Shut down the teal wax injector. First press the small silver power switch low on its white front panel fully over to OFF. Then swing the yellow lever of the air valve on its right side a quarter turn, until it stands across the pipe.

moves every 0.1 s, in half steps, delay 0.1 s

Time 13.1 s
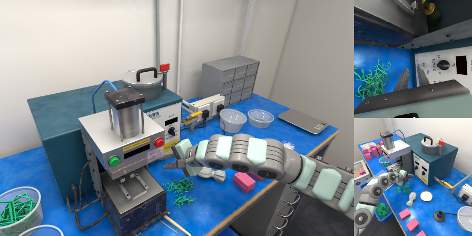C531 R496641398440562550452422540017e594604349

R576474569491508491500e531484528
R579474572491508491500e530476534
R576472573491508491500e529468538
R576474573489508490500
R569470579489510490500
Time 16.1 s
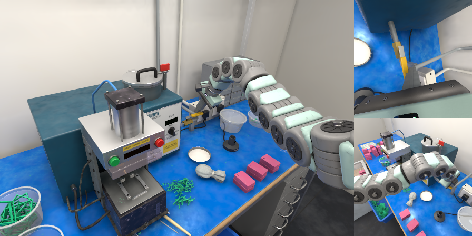C531 R529628469470586541449450570000e568572386

R527506451
R521506450
R509506447e540520475
R500506447e530512479
R492506450
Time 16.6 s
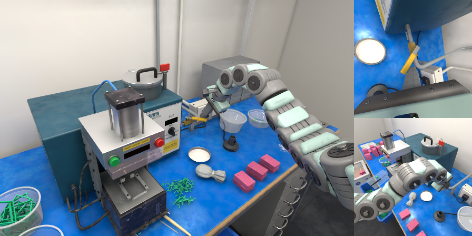C531 R534628455471586542449449570000e583581378

R488502459
R488502473
R492502483
R492502488
R492500490
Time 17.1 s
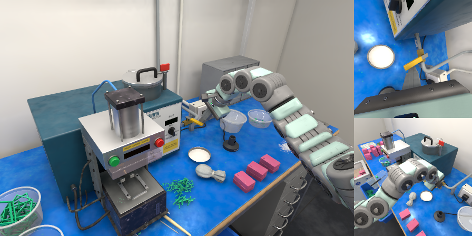C531 R532628448471586541449450570000e585583376

R492500490
R492500490
hold
hold
hold
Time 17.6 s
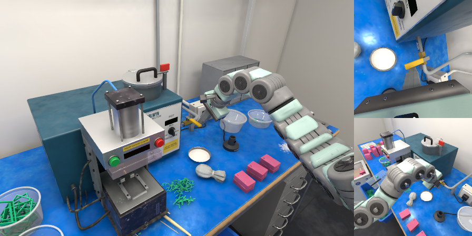C531 R530628446471587541449450570000e585583375

R511490505500500500540
R523480513500500500540
R529464518503500503540
R528450520508500506540
R530436521513500510540
R530426521515500511540
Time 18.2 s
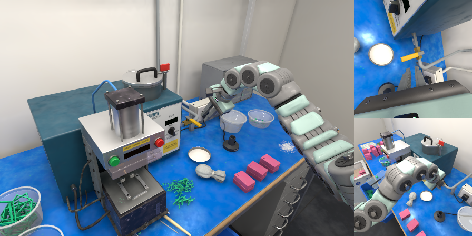C531 R536619449468584544451446568023e592579377

R528430520513500510540
R523444517511500510540
R516460512508500506540
R510474507505498504540
R505486504503498503540
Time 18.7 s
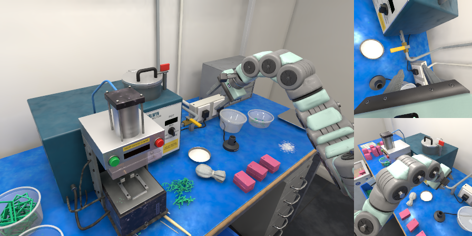C531 R542605453463577552455436562063e600576378

R504496502502500501538
hold
hold
hold
hold
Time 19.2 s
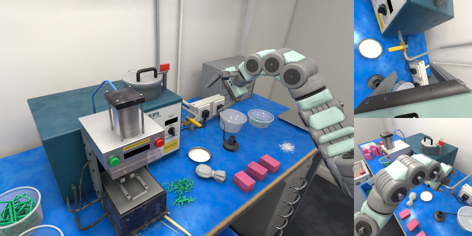C531 R543603454462575553456434561110e602575378

hold
hold
hold
hold
hold
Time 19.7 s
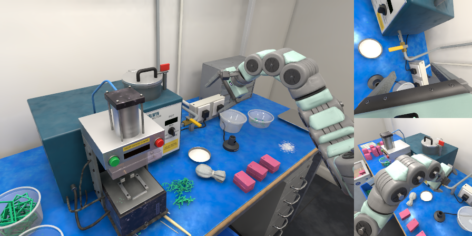C531 R543603454462575553456434561110e602575378

hold
hold
hold
hold
hold
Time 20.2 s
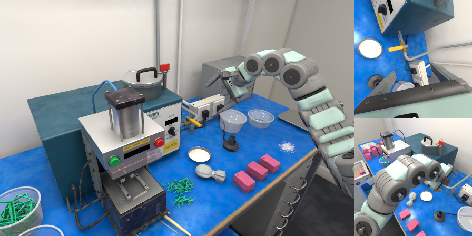C531 R543603454462575553456434561110e602575378

done
